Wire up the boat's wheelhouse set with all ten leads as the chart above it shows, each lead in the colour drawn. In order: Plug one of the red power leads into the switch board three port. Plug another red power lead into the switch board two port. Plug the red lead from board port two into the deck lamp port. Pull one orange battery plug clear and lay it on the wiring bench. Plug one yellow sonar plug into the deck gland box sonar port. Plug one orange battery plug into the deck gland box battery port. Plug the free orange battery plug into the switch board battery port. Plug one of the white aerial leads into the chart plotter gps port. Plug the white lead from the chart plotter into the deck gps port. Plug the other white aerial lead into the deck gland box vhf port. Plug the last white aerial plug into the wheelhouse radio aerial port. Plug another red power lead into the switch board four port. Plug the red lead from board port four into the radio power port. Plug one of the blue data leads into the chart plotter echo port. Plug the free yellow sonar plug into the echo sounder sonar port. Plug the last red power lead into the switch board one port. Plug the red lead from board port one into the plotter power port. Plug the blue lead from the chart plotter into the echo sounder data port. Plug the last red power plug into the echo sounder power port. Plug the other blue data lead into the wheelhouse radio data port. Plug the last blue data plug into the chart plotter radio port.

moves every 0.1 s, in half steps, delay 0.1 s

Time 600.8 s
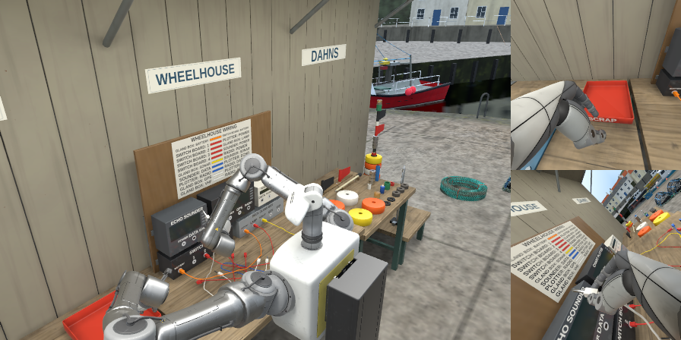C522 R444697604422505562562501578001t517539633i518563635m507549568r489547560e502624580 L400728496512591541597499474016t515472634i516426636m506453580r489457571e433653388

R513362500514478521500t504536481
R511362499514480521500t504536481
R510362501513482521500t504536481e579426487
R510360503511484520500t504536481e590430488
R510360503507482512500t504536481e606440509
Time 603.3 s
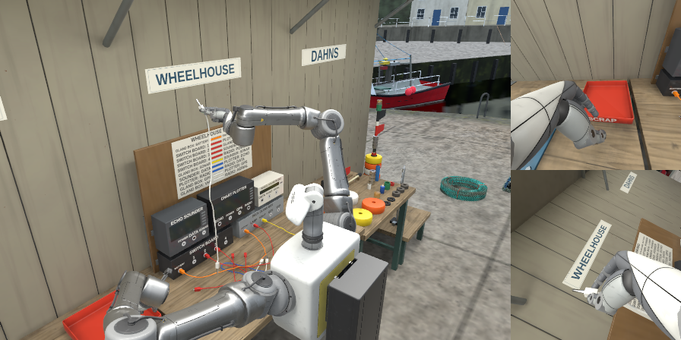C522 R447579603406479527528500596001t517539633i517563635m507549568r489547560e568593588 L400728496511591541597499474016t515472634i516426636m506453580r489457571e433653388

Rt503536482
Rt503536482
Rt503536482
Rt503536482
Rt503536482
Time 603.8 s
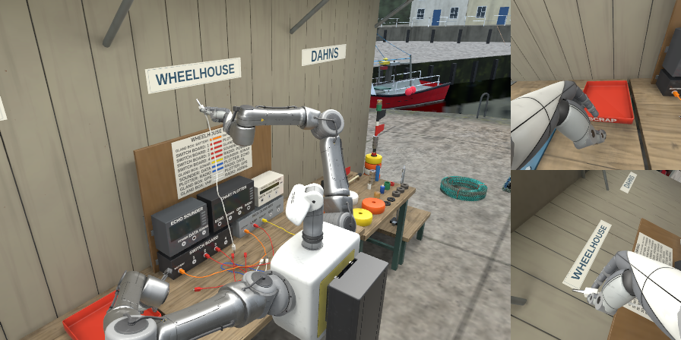C522 R447579603406479527528500596001t517539633i517563635m507549568r489547560e568594588 L400728496511591541597499474016t515472634i516426636m506453580r489457571e433653388

Rt503536482
Rt503536482
Rt503536482
Rt503536482
Rt503536482
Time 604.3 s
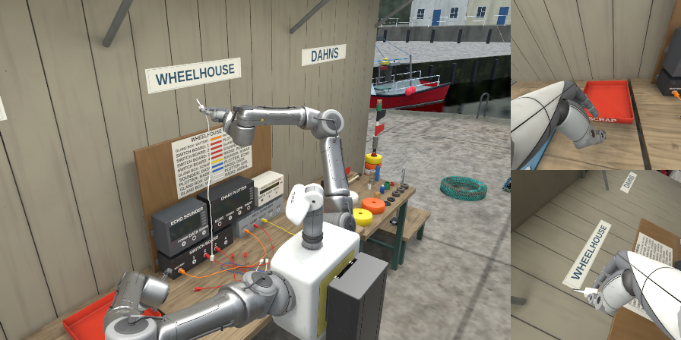C522 R447579604406479527528500596001t517539633i517563635m507549568r489547560e568594588 L400728496511591541597499474016t515472634i516426636m506453580r489457571e433653388

Rt502536482i507463479
Rt502536482
Rt502536482
Rt502536482
Rt503536482
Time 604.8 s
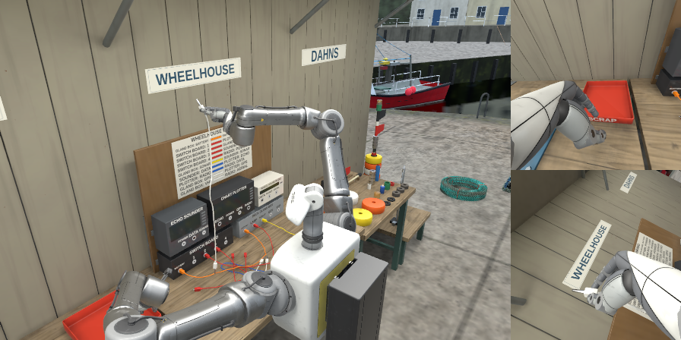C522 R447579603406479527528500596001t517539633i518563635m507549568r489547560e568593588 L400728496511591541597499474016t515472634i516426636m506453580r489457571e433653388

Rt503536482
Rt502536482
Rt502536482
Rt502536482
Rt502536482
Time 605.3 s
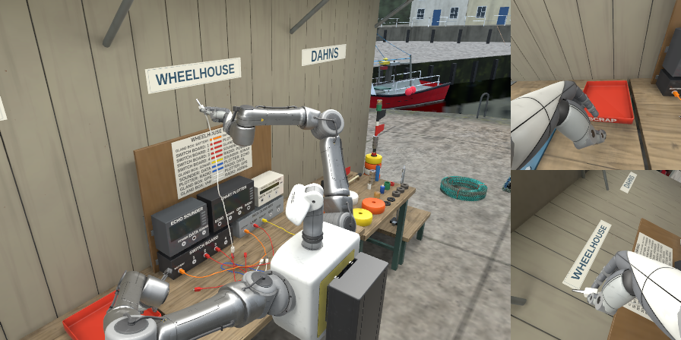C522 R447579604406479527528500596001t517539633i518563635m507549568r489547560e568593588 L400728496511591541597499474016t515472634i516426636m506453580r489457571e433653388

Rt502536482
Rt502536482
Rt502536482
Rt502536482
Rt502536482
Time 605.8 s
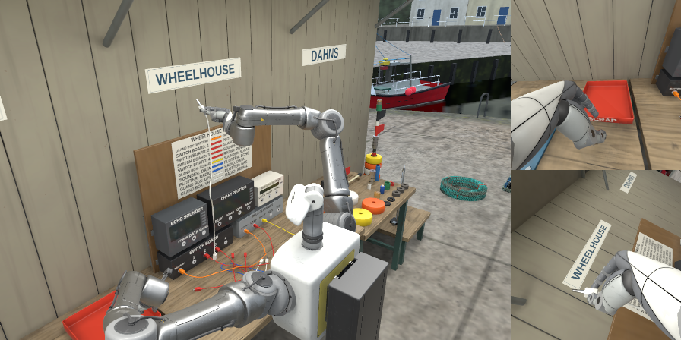C522 R447579604406479527528500596001t517539633i518563635m507549568r489547560e568593588 L400728496511591541597499474016t515472634i516426636m506453580r489457571e433653388

Rt502536482
Rt502536482
Rt502536482
Rt502536482
Rt502536482
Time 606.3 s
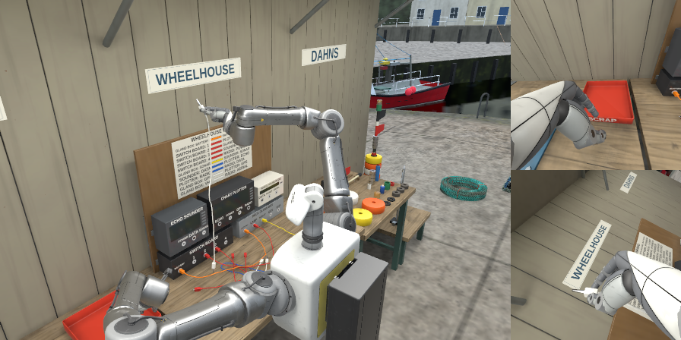C522 R447579604406479527528500596001t517539633i518563635m507549568r489547560e568593588 L400728496511591541597499474016t515472634i516426636m506453580r489457571e433653388

Rt502536482
Rt502536482
Rt502536482i507463478
Rt502536482
Rt502536482
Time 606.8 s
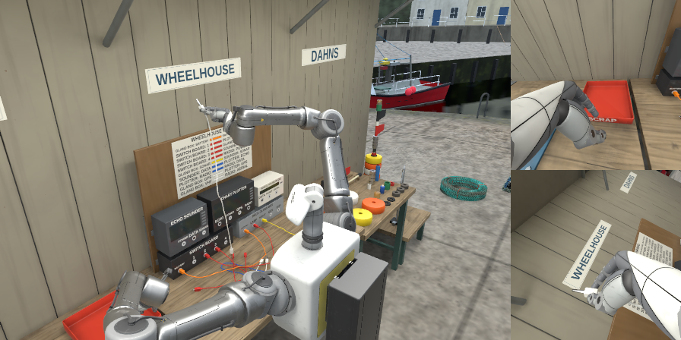C522 R447579604406479527528500596001t517539633i518563635m507549568r489547560e568593588 L400728496511591541597499474016t515472634i516426636m506453580r489457571e433653388

Rt502536482
Rt502536482
Rt502536482
Rt502536482
Rt502536482
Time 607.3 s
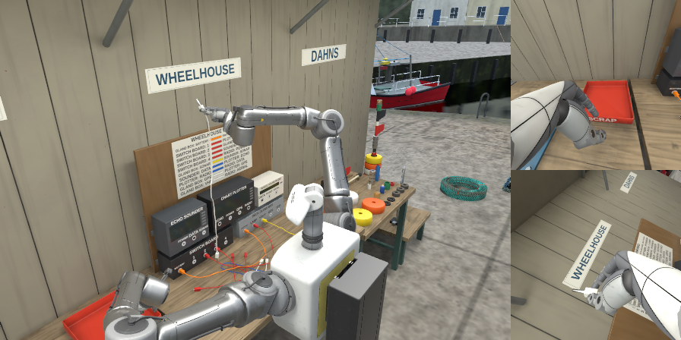C522 R447579604406479527528500596001t517539633i518563635m507549568r489547560e568593588 L400728496511591541597499474016t515472634i516426636m506453580r489457571e433653388

Rt502536482
Rt502536482
Rt502536482 B500498500
Rt502536482 B500492500
Rt502536482 B500482500
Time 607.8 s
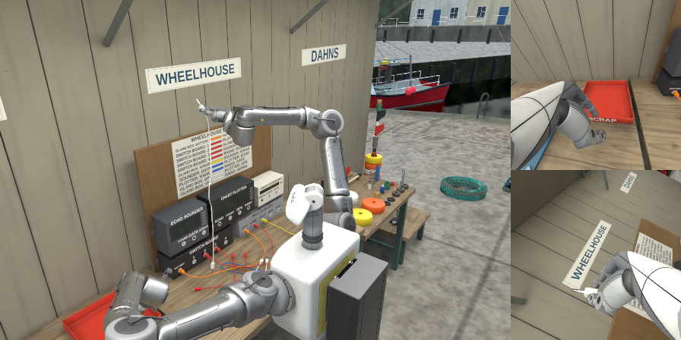C522 R447579604406479527528500596001t517539633i518563635m507549568r489547560e569594589 L400729496512591541597499474016t515472634i516426636m506453580r489457571e433653389

R510500507t502536482 B500471500
Rt502536482 B501461500
Rt502536482 B501452500
Rt501531486i506467483m500500499 B500444500
Rt499523491i504474488m500501498r499500499 B500438499
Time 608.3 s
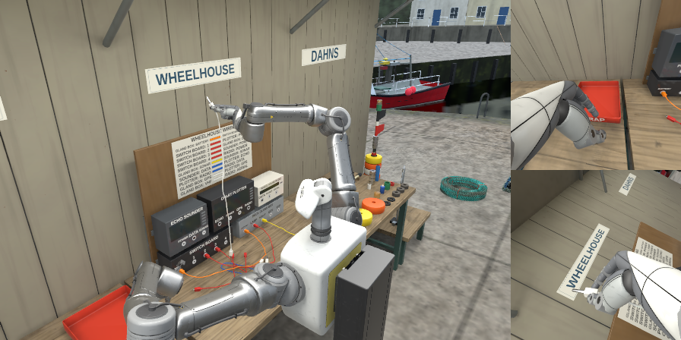C522 R460579619406479527528500596001t517539633i518563635m507549568r489547560e583594606 L413728511512591541597500474016t515472634i516426636m506453580r489457571e447653405

Rt498515495i503482493 B501434499
Rt498515495 B501432500
Rt498516494i501483493m500499501 B500430500
Rt499517494r500500501 B500431499
Rt499517494 B501435499
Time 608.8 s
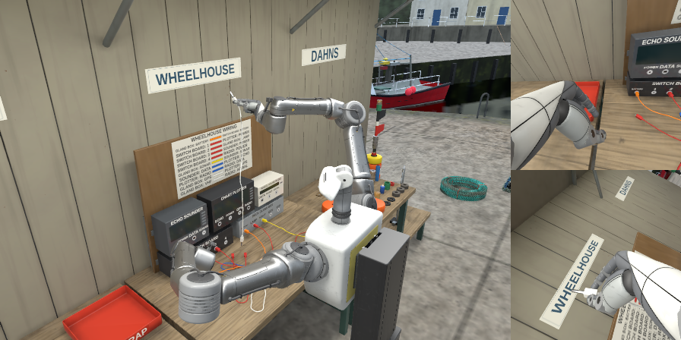C522 R481579643406479527528500596003t516537634i518563635m507549566r488547559e601594627 L433728535512591541597499474016t515472634i516426636m506453580r489457571e466653427

Rt498517494 B501440500
Rt499517494 B501446500
Rt499517494 B500453500
Rt499517494 B500463500
Rt499517494 B500473500
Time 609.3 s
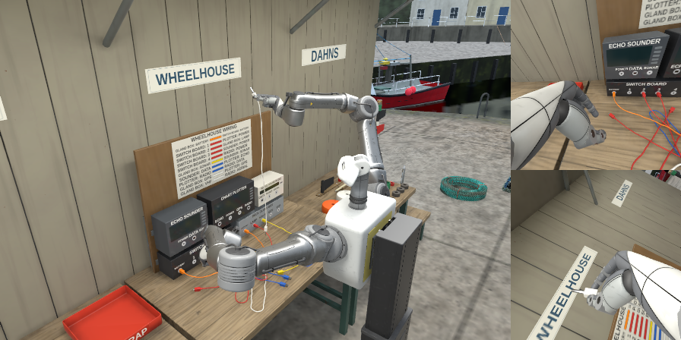C522 R502579669406479528528501596002t516537634i518563635m507548567r488547560e623594653 L455728561511591540596500474016t515472634i516426636m506453580r489457571e488653453

Rt499517494 B500484500
R497498491t499517494
Rt499517494
Rt499517494
Rt499517494
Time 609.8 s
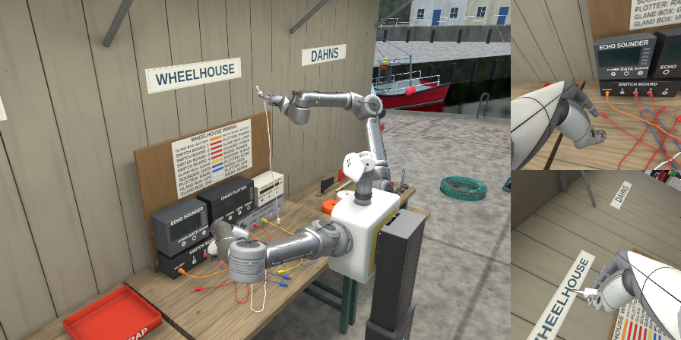C522 R506579672406479527528500596002t516537634i518563635m507548567r488547560e626593656 L458728564512591541596500474016t515472634i516426636m506453580r489457571e490653456

Rt499517494
Rt499517494
Rt499517494
Rt499517494
Rt499517494
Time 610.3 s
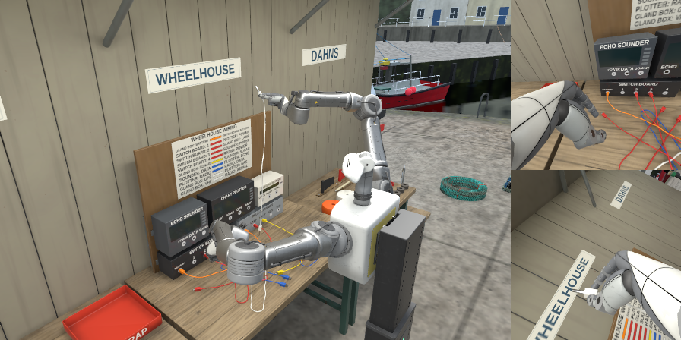C522 R506579673406479528528500596002t516537634i518563635m507548567r488547560e626594656 L459728565512591541596500474016t515472634i516426636m506453580r489457571e490653456

Rt499517494
Rt499517494
R509498505t499517494
R530498520500504500500t499517494
R553498539500508500500t499517494
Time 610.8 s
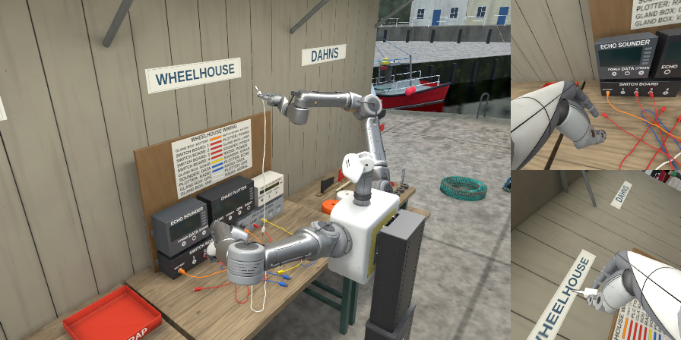C522 R506579672406479528528500596002t516537634i518563635m507548567r488547560e626594656 L458728564512591541596499474016t515472634i516426636m506453580r489457571e490653456

R578498559500512500500t499517494e552528543
R595498573500516500500t499517494e563536548
R603500580500516500500t499519493i503481492e569534540
R601498579500516500500t500523491i504478490e568542544
R600498577499516502500t500527489i504474488e564548543
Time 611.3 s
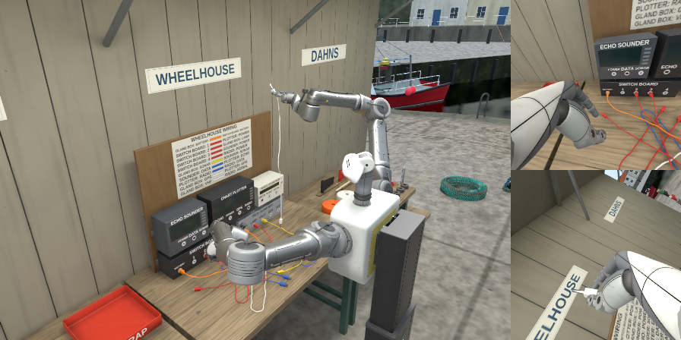C522 R528579690410480539540500592002t516537634i518563635m507548567r488547560e645603668 L458728565512591541596499474016t515472634i516426636m506453580r489457571e490653456

R600498577499518502500t501531486i504471485
R600500577500518500500t502535484i505467482
R602498577500518500500t501528488i504473487e561556533
R601498579500518500500t499520493i502480492m500501499r500500499e558558530
R601498579502518501500t499517494i502484493e557552519
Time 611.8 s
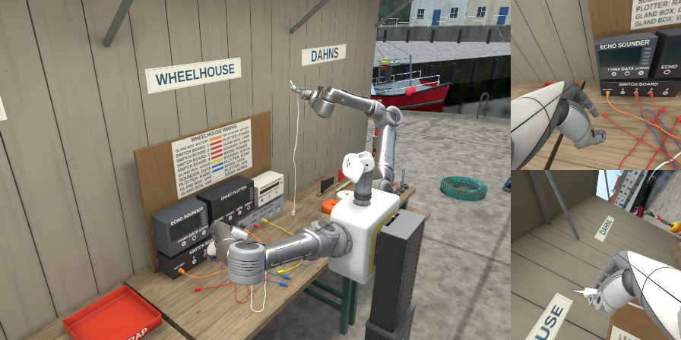C522 R551579709416480551552500586002t516538634i518562635m507548567r488547560e660614675 L458728564512591541596499474016t515472634i516426636m506453580r489457571e490653456

R599498579501516502500t499517494e555548511
R597498574499516502500t499517494m500500501r501500500
R587500564500516500500t499517494
R568502550500512500500t499517494r500500501
R539526529500508500500t499517494i503483494
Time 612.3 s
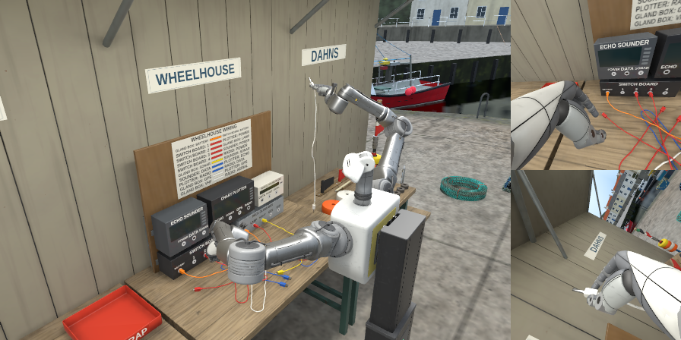C522 R578579731425479563565500576003t516537634i517563634m507549567r489547559e676629679 L459728564512591541596500474016t515472634i516426636m506453580r489457571e490653456

R515554511t499517494
R502586501t499517494
R499604496t499519493i503481492
R495612488496500499500t499519493
R488610478494500494500t500523491i505477490
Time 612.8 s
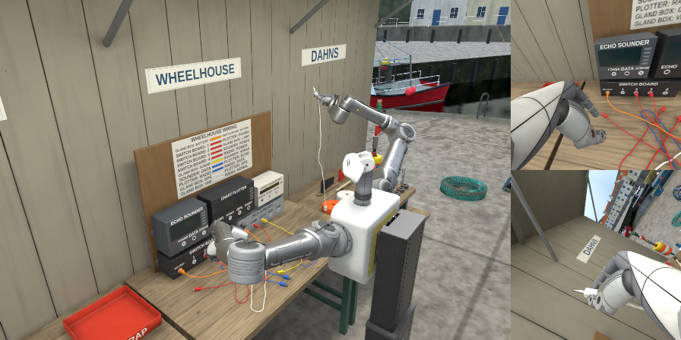C522 R581596734427479565566500575003t516537634i517563635m507549567r489547560e680637680 L458728564512591541596499474016t515472634i516426636m506453580r489457571e490653456

R469604457489500488500t500527489i505474488
R451600435483500480500t501531486i506470485
R442596424480500477500t502534483i507467482
R438594422480500477500t502538481i507464479e427436505
R437596424478500476500t502537481e411430502
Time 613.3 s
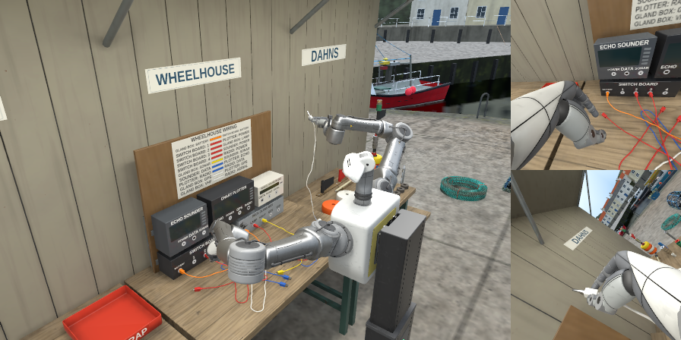C522 R570628720425498566566500575002t517538633i517562635m507549567r489547560e671631683 L458728564511591541596500474016t515472634i516426636m506453580r489457571e490653456

R437594426478500476500t502537481i507464479e395432501
R438598429479500475500t502537481e382442502
R436598430479500475500t502537481e372452501
R434598434480498477500t502537481e364466500
R431598437480498477500t502537481e360464486
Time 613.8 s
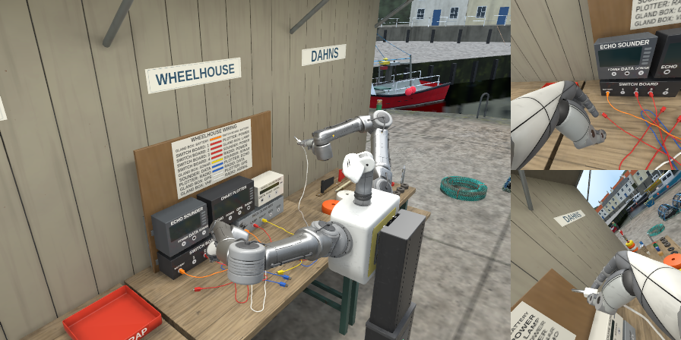C522 R553655701428525565567500575001t517538633i518563635m507549567r489547560e639617683 L458728564511591541596500474016t515472634i516426636m506453580r489457571e490653456

R431600437480500477500t502537481e354460466
R433598440480500477500t502537481e357476460
R430598443479500479500t502537481e364502473
R428598449477498478500t502537481
R424600454478498476500t502537481
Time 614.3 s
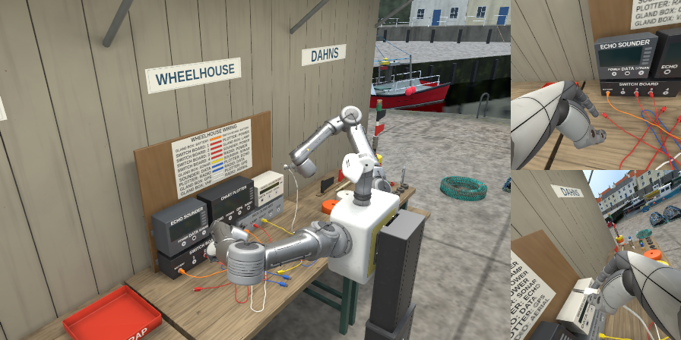C522 R534683685436549558567500574001t517538633i518563635m507549567r489547560e602614675 L458728564512591541597500474016t515472634i516426636m506453580r489457571e490653456

R422600460480498477500t502537481
R419600465479498479500t502537481
R415600472479498479500t502537481
R413600484482498482500t502537481
R412600494485498487500t502537481
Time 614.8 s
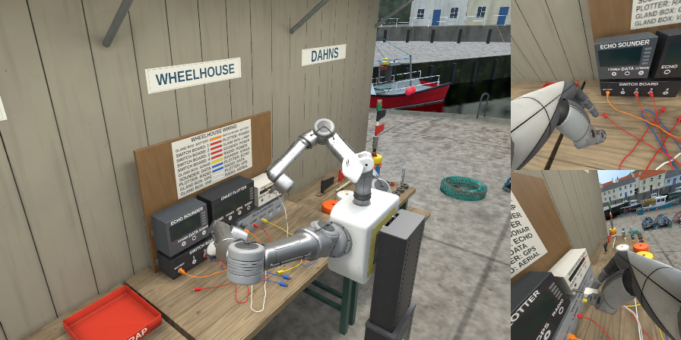C522 R512711675448571547567499574001t517538633i518563635m507549567r489547560e573632672 L458728564512591541596500474016t515472634i516426636m506453580r489457571e490653456

R413600511490498493500t502537481e426584483
R417600525t502537481
R429594535t502537481
R442582539t502537481
R462562534500498500500t502537481
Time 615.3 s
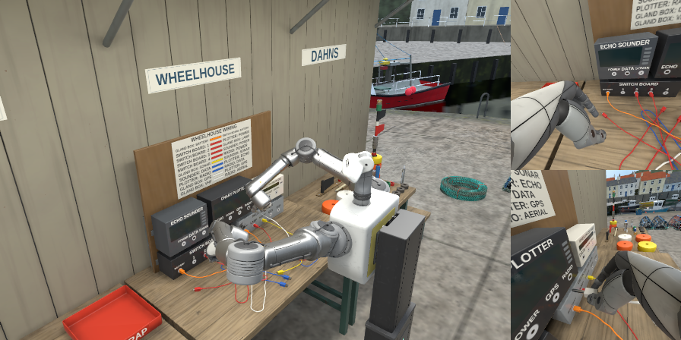C522 R490738678453577543567500574001t517538633i518563635m507549567r489547560e557654668 L458728564512591541596499474016t515472634i516426636m506453580r489457571e490653456

R477542526t502537481
R491520516t502537481
Rt502537481
Rt502535483i507466481
Rt500527488i505472486m499500499r500500499
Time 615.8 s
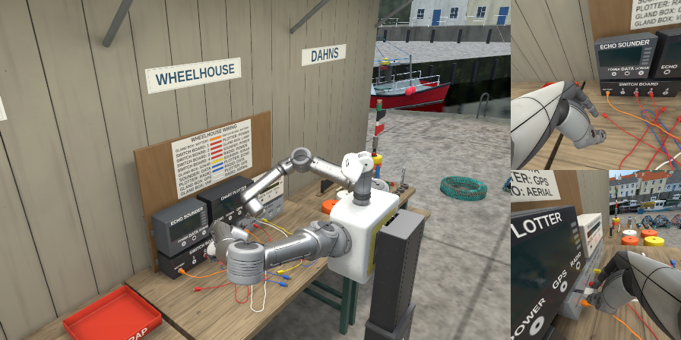C522 R485746683452577543566500575001t517538633i518563635m507549567r489547560e555659668 L458728564512591541596500474016t515472634i516426636m506453580r489457571e491653456

Rt499519493i504480492
Rt498516494i503483493
Rt498516494
R502496501t499516494i499484493m500500501r500500501
Rt499517494
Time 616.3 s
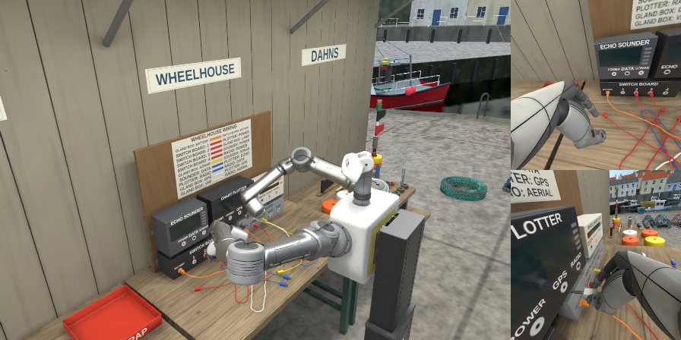C522 R485746683452577543566500575003t516537634i518563635m507549567r489547559e555659668 L458728564512591541596499474016t515472634i516426636m506453580r489457571e490653456

Rt499518494
Rt499517494
Rt499517494
Rt499518494
R501498502t499517494
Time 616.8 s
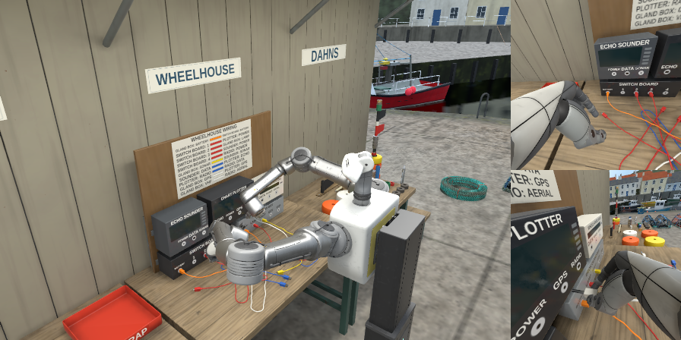C522 R485746683452577543566500575003t516537634i518563634m507549567r489547560e555659668 L458728564512591541596499474016t515472634i516426636m506453580r489457571e490653456

R493498508500504500500t499517494
R488500513498508499500t499518494
R485500514498508499500t499518494
R487498515498506499500t499518494
R490498514t499518494
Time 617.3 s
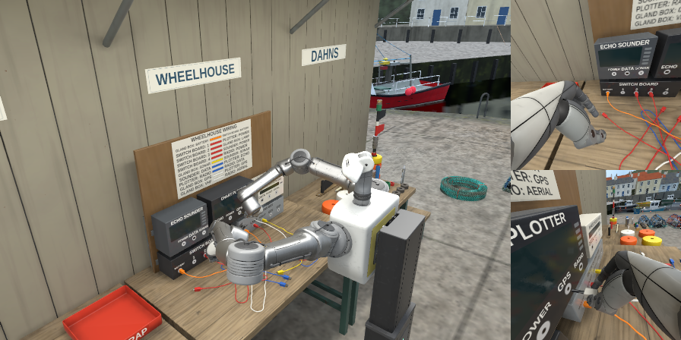C522 R482746685455578544569500572003t516537634i518563634m507549567r489547560e554661667 L458728564512591541596499474016t515472634i516426636m506453580r489457571e490653456

R493498510t499518494
R496498507t499518494
R499498504502500501500t499517494
Rt499517494
R502498501t499517494
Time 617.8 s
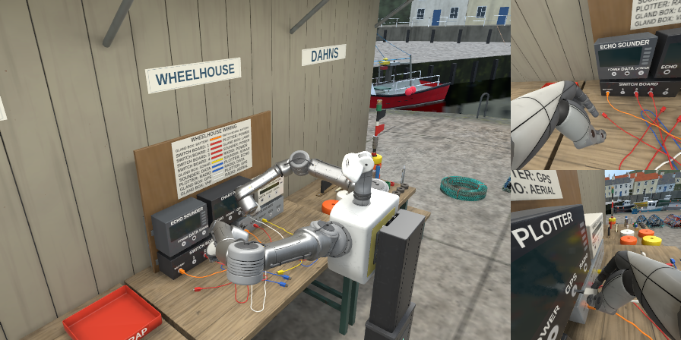C522 R480746688455578545571500571003t516537634i518563634m507549567r489547560e553663666 L458728564512591541596500474016t515472634i516426636m506453580r489457571e490653456

Rt499517494
Rt499517494
Rt499517494
Rt499517494
Rt499517494
R505498497t499517494
Rt499517494
Rt499517494
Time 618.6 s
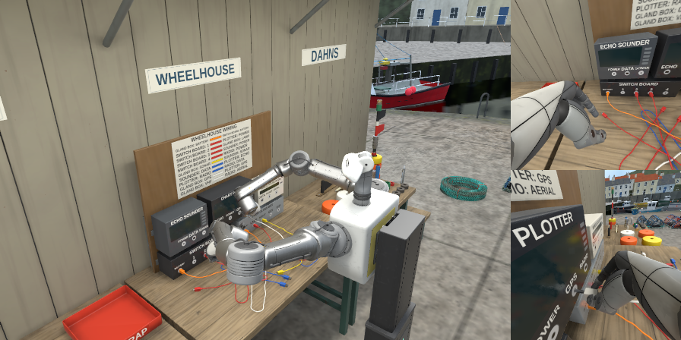C522 R480746688455578545571500571003t516537634i518563634m507549567r489547560e553663666 L458728564512591541596499474016t515472634i516426636m506453580r489457571e490653456

R502498501t499517494
Rt499517494i502485494
R499498502t499515495i502486495
R496498505t499514495i502487495
R493498508t499513496i502488496
R493498510t499511497i501490497
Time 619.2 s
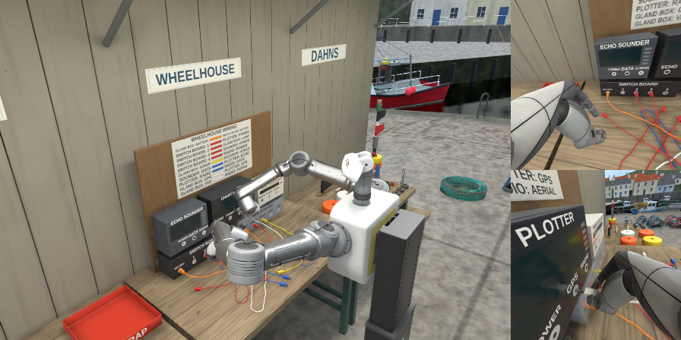C522 R479746688456578545571500571003t516537634i518563635m507549567r489547560e553664665 L458728564512591541596499474016t515472634i516426636m506453580r489457571e490653456

Rt499504499i500495499
Rt500499500i500499500
R498500506i501500500
Rt500499500i501500500
Ri500501500
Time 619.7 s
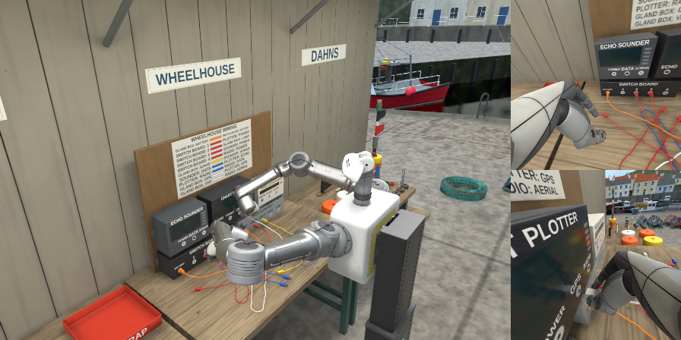C522 R478746689456578545571500571005t516536634i518564635m507549567r489547560e552664665 L458728564512591541596499474016t515472634i516426636m506453580r489457571e490653456

Rt500498500i500502500
Ri500502499
Ri500501499
Rt500499500i499501500m500498503r500498503
Rt500499500i499502501m500499504r500499505
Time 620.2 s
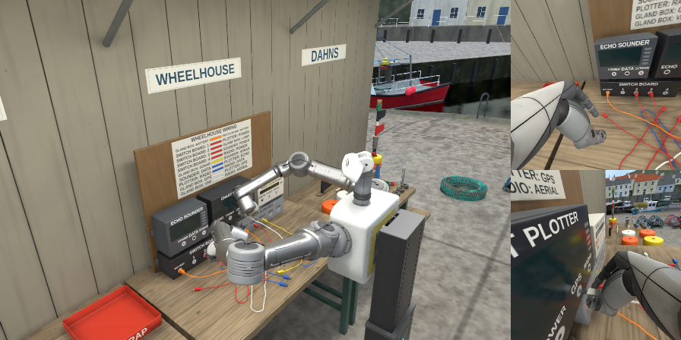C522 R478746689455578545570500571008t516534634i518567634m507549568r489547560e552664665 L458728564512591541596500474016t515472634i516426636m506453580r489457571e490653456

Rt500498500i499502501m500499508r500499506
Rm500500504r500499506
R504498499m500498505r501499505
R507498498500498500500m500499504r501498504
R513498491500496500500m500499504r500499503
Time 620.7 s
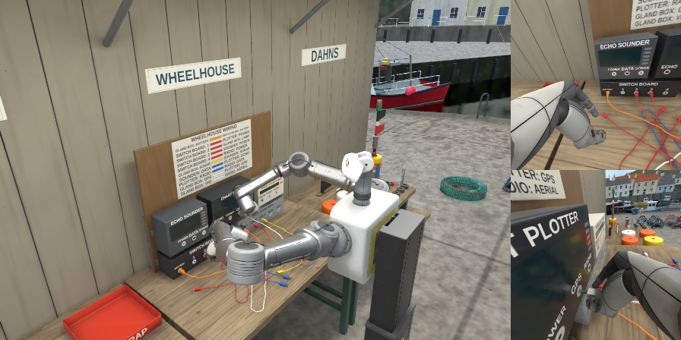C522 R478746689455578545570500571010t515532634i517569636m507546575r489545569e553664665 L458728564512591541596499474016t515472634i516426636m506453580r489457571e490653456

R521500486501494502500i499499500m500501504r500499502
R524500484501492502500t501503501i500495500
R521500486501494502500
R513498491t501504500i501494500
R507498498500498500500t501506500i501494500
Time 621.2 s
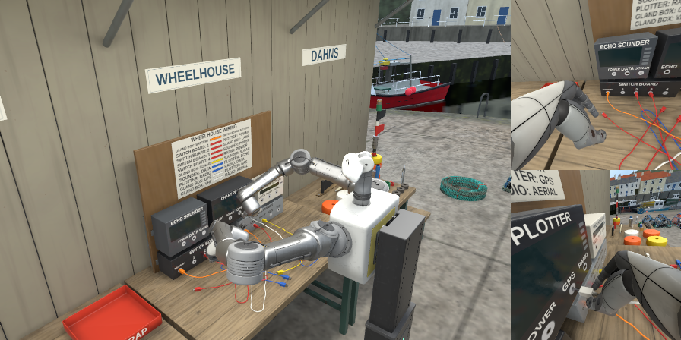C522 R482746686452576543567500575006t516534635i517565636m507547580r489543571e554661667 L458728564512591541596499474016t515472634i516426636m506453580r489457571e490653456

Rt501506500i501495500
Ri500499500
R502498499t500503499i500495499
Rt501510496i502488495m500500498r500500498
R499500504t500506498i501490497m500500497r500500497
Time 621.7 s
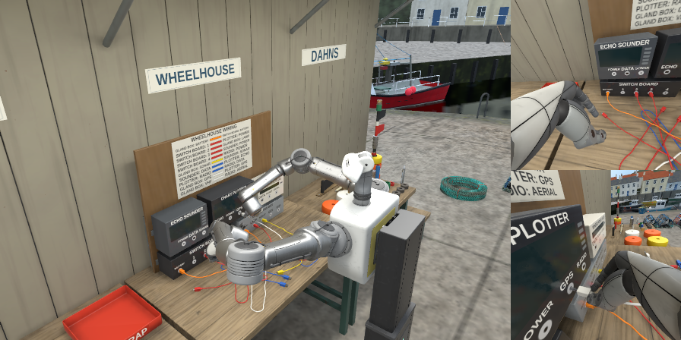C522 R482746686452577542566500575000t517539635i517561636m507547580r489543571e555661667 L458728564512591541596499474016t515472634i516426636m506453580r489457571e490653456

R493498508t501507498i502491497m500500497
R490498512t501508498i502491498m500500497r500501498
R485500516t501510497i502489497r500501498
R482502518t501511497i502488496m500500498r500501498
R482498518t501512496i502486495m500500498r500500498
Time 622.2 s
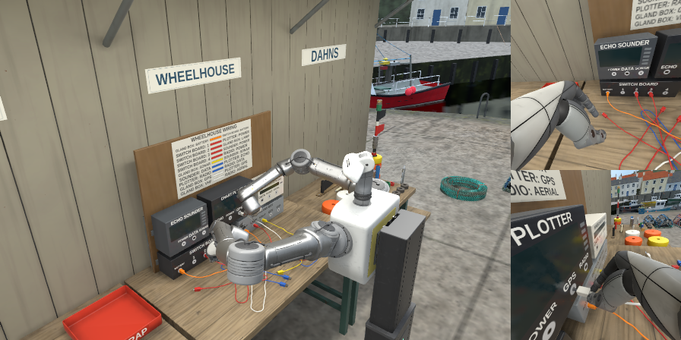C522 R481746687452577543566500575000t517540634i518559636m507547576r489544568e554662667 L458728564511591541596500474016t515472634i516426636m506453580r489457571e490653456

R479500521t501513496r500500498
R480502519t501514495i503484494m500500498
R485502514t501515495i503483494
Rt501516494i503482492m500500498r500500499
Rt502517494i504480492r500501499
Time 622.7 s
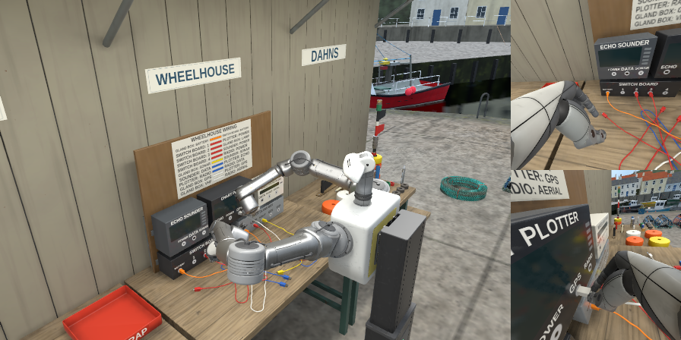C522 R478746689452577542566500575000t517541634i517559636m507547573r489544565e553664666 L459728564511591541596500474016t515472634i516426636m506453580r489457571e490653457

Rt502518493i504479491r500501498
Rt502519493m500500499
R491496510t501513495i499483493m500500501r500500501
R499498502t499500499i500499498m500499503r500499504
R500498500t498489500i499512499m500498505r500498507
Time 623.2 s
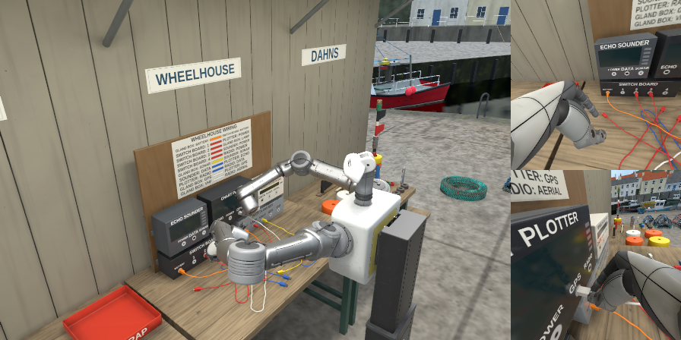C522 R479746689452577543566500575000t517541634i518559636m507547572r489545564e554663667 L458728564512591541596500474016t515472634i516426636m506453580r489457571e490653457

Rt498487501i499515500m500500507r500498506
Rt498486501i499515500r500499504
Rt499493500i499508500m500500502
R509488497t500498500i500501500m500501501
R515476492t500501500
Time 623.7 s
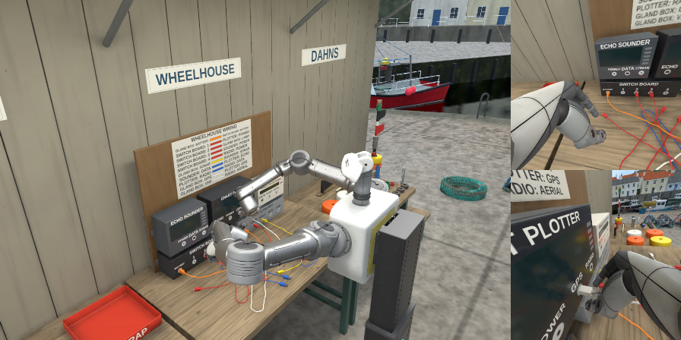C522 R478746689452577542566500575018t515527634i516575635m507546579r489543571e554662667 L458728564512591541596499474016t515472634i516426636m506453580r489457571e490653456

R524466484i500498500
R533458475
R550456465500504500500
R569460460500508500500
R589478475500518500500
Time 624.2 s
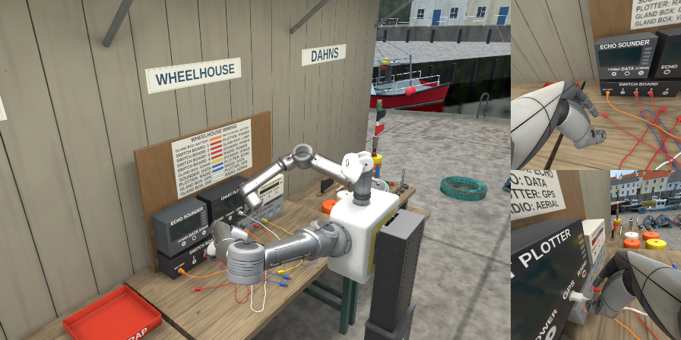C522 R487736683452576543567500574017t515528634i517574635m507547580r489543571e559651669 L458728564512591541596499474016t515472634i516426636m506453580r489457571e490653456

R604498496500530500500
R613512522499540498500
R611514540499546498500
R608512552499550498500e534512538
R606508558500552500500
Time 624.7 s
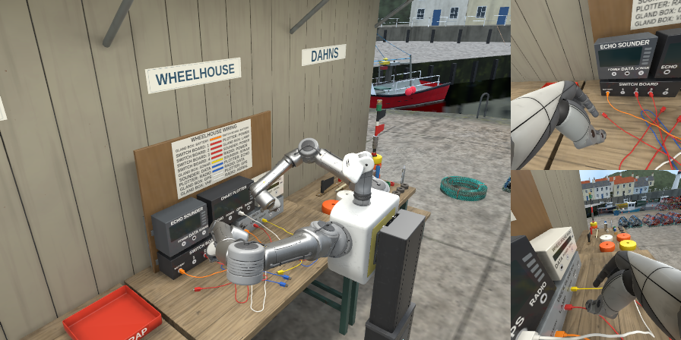C522 R514737686467576555586501551016t515528634i517574635m507547580r489543571e568651678 L458728564512591541596499474016t515472634i516426636m506453580r489457571e490653456

R606512558500552500500
R602520556501552498500
R597538553501548498500
R595558546499544498500
R592568541498540499500
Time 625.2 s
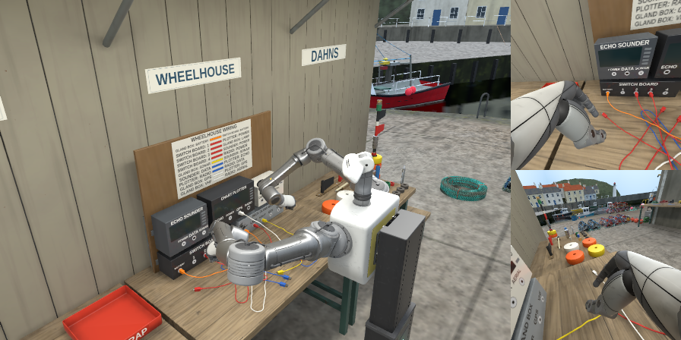C522 R541743701494576564600500509016t515528634i517574635m507547580r489543571e580658690 L458728564512591541596500474016t515472634i516426636m506453580r489457571e491653456

R590570540500540500500
R590572540500540500500
R589572538500540500500
R587572537500538500500
R585574537500536500500
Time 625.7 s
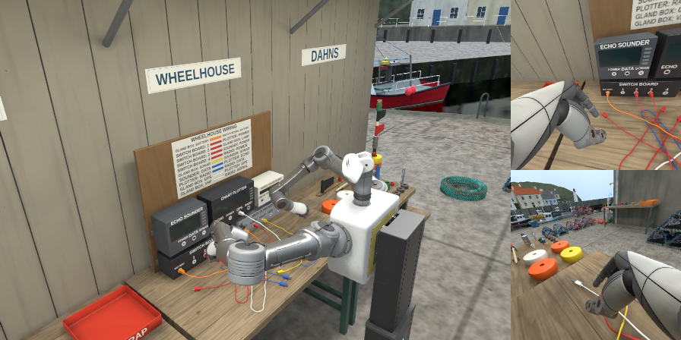C522 R564762711518576562596500472016t515528634i517574635m507547580r489543571e592672698 L458728564512591541596500474016t515472634i516426636m506453580r489457571e491653456

R575568534500532500500
R561556527499526502500
R537532516499516502500
R515512505
hold
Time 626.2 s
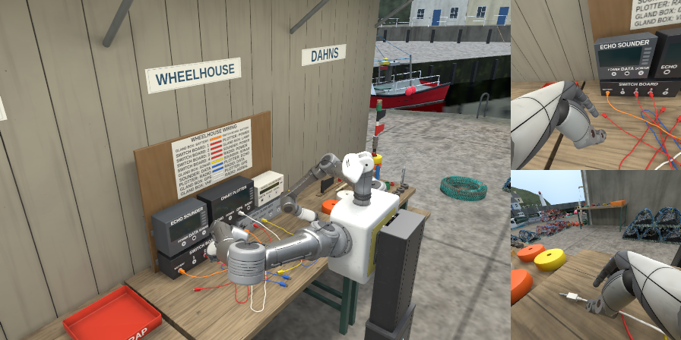C522 R580776718531577556587500451016t515528634i517574635m507547580r489543571e599681702 L458728565512591541596500474016t515472634i516426636m506453580r489457571e491653456

hold
hold
hold
hold
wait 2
R510506516
